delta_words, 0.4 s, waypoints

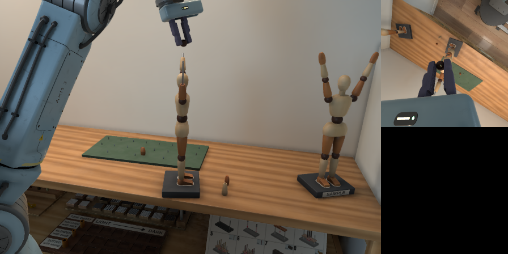R -24 68 825, 29 94 -18, -86 17 -48, 16. Camera 541, 1 34 94, 100 -2 0

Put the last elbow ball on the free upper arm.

R left 2 down 22 away 8 tipaway 0 close 5
